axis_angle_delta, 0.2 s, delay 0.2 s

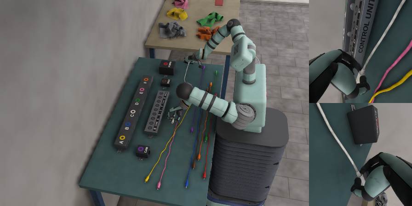R 454 -538 893, 7 -53 -85, 100 3 6, 2, tips 15 28 89, 15 49 91, 5 37 53. L 454 81 893, 4 55 -84, -100 1 -4, 3, tips 14 -27 90, 16 -48 92, 5 -38 53. Base. Camera 186 1324 2275, 21 -69 -69, -97 -24 -5

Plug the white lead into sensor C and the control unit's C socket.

right position: 0.7 4.1 3.1; rotation: 0.80 -0.58 0.14 15.9; gripper: 0.0; thumb: 0.1 1.4 -0.8; index: 0.3 -1.5 -1.0; middle: 0.0 0.0 0.1
left position: 1.1 -0.6 3.9; rotation: -0.98 -0.15 0.15 12.0; gripper: 0.0; thumb: 0.2 -0.7 -0.3; index: 0.1 0.7 -0.4; middle: 0.0 0.0 0.1
base: 0.0 0.0 0.0
